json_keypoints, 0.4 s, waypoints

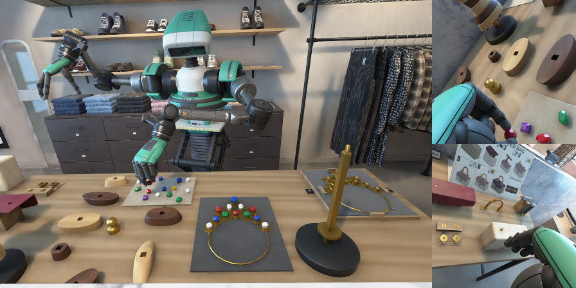R 449 -391 312, 0 0 -100, 94 -34 0, 96, tips 15 -12 123, 21 106 124, 4 106 125, -13 107 122, -28 104 102. L 591 64 71, 0 -1 -100, -96 28 -1, 4, tips 15 -33 125, 16 -59 125, 6 -44 65, -10 -43 57, -22 -41 52. Base. Camera 1066 451 421, -88 -29 -38, -30 95 -3
{"right": {"points": [449.3, -390.7, 431.5, 394.4, -370.9, 311.7, 503.4, -410.6, 311.3], "thumb": [14.9, -12.0, 123.1], "index": [21.1, 105.6, 124.2], "middle": [3.9, 106.3, 125.3], "ring": [-12.6, 106.7, 121.6], "little": [-28.1, 104.4, 102.2]}, "left": {"points": [590.4, 64.8, 190.6, 579.6, 67.1, 70.5, 602.5, 60.5, 70.7], "thumb": [15.1, -32.9, 124.7], "index": [15.6, -59.2, 125.4], "middle": [6.5, -44.3, 64.9], "ring": [-9.8, -42.6, 57.1], "little": [-21.8, -41.3, 51.7]}, "base": [0.0, 0.0, 0.000]}

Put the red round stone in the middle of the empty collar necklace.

{"right": {"points": [449.0, -390.5, 431.6, 394.1, -370.8, 311.7, 503.1, -410.5, 311.5]}, "left": {"points": [535.0, 210.2, 188.9, 525.2, 210.3, 68.9, 545.0, 207.7, 68.9], "thumb": [15.9, -40.5, 122.4], "index": [16.7, -52.3, 123.4], "middle": [6.4, -44.2, 64.8], "ring": [-9.9, -42.9, 57.0], "little": [-21.4, -41.3, 51.6]}, "base": [0.1, 0.0, 0.000]}
